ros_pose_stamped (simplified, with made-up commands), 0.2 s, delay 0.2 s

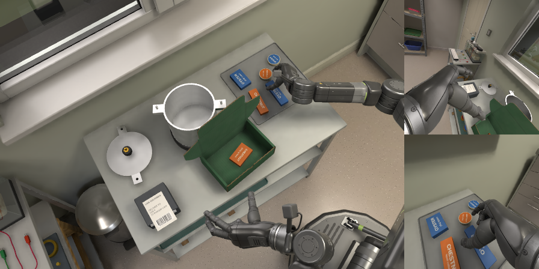R 674 -334 71, 57 14 -81, 25 -97 1, 46, tips 15 5 125, 15 88 125, 6 43 74, -10 40 66, -21 39 60. L 485 219 412, 74 -38 -56, -48 -88 -3, 96, tips 15 12 123, 24 -105 124, 6 -106 125, -10 -40 67, -21 -39 59. Base. Camera 366 349 1294, 30 -26 -92, -81 -58 -10
right_pose: {position: {x: 0.6737, y: -0.3336, z: 0.0708}, orientation: {x: -0.943, y: -0.125, z: -0.306, w: 0.033}}
right_gripper: {position: 0.0456}
right_thumb: {thumb_x: 0.0146, thumb_y: 0.0050, thumb_z: 0.1245}
right_index: {index_x: 0.0147, index_y: 0.0878, index_z: 0.1253}
right_middle: {middle_x: 0.0060, middle_y: 0.0433, middle_z: 0.0738}
right_ring: {ring_x: -0.0100, ring_y: 0.0399, ring_z: 0.0662}
right_little: {little_x: -0.0209, little_y: 0.0393, little_z: 0.0595}
left_pose: {position: {x: 0.4853, y: 0.2193, z: 0.4119}, orientation: {x: 0.854, y: -0.223, z: 0.458, w: 0.104}}
left_gripper: {position: 0.0960}
left_thumb: {thumb_x: 0.0151, thumb_y: 0.0123, thumb_z: 0.1230}
left_index: {index_x: 0.0239, index_y: -0.1054, index_z: 0.1243}
left_middle: {middle_x: 0.0059, middle_y: -0.1062, middle_z: 0.1253}
left_ring: {ring_x: -0.0100, ring_y: -0.0402, ring_z: 0.0665}
left_little: {little_x: -0.0210, little_y: -0.0387, little_z: 0.0594}
base: {forward: 0.0000, left: 0.0000, turn_left: 0.000}

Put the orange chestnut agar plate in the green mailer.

right_pose: {position: {x: 0.7038, y: -0.3694, z: 0.0533}, orientation: {x: -0.946, y: -0.040, z: -0.320, w: 0.013}}
right_gripper: {position: 0.0460}
right_thumb: {thumb_x: 0.0145, thumb_y: 0.0050, thumb_z: 0.1245}
right_index: {index_x: 0.0146, index_y: 0.0875, index_z: 0.1253}
right_middle: {middle_x: 0.0060, middle_y: 0.0433, middle_z: 0.0739}
right_ring: {ring_x: -0.0100, ring_y: 0.0399, ring_z: 0.0656}
right_little: {little_x: -0.0206, little_y: 0.0393, little_z: 0.0596}
left_pose: {position: {x: 0.4849, y: 0.2193, z: 0.4120}, orientation: {x: 0.854, y: -0.223, z: 0.458, w: 0.104}}
left_thumb: {thumb_x: 0.0150, thumb_y: 0.0120, thumb_z: 0.1231}
left_index: {index_x: 0.0236, index_y: -0.1056, index_z: 0.1243}
left_middle: {middle_x: 0.0055, middle_y: -0.1062, middle_z: 0.1253}
left_ring: {ring_x: -0.0101, ring_y: -0.0405, ring_z: 0.0661}
left_little: {little_x: -0.0207, little_y: -0.0387, little_z: 0.0594}
base: {forward: 0.0001, left: 0.0002, turn_left: 0.000}
